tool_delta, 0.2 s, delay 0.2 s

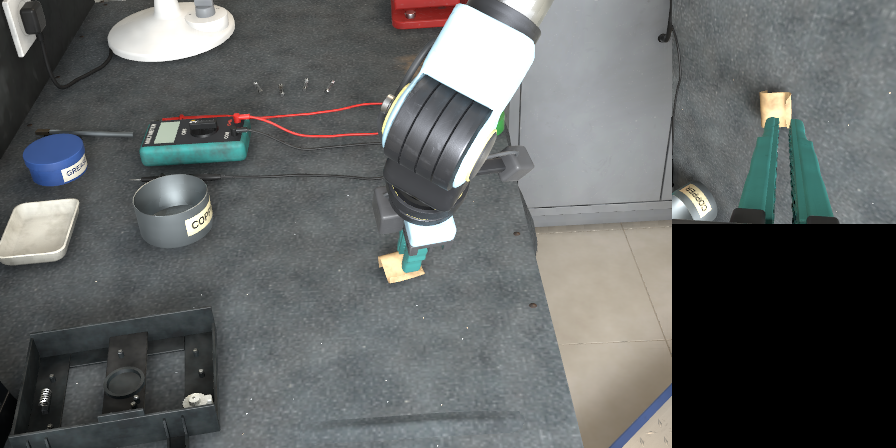R 25 567 729, -9 86 50, 15 51 -85, 9. Camera 618, -5 58 81, 100 9 0

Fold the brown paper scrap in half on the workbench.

R500496493489500500501
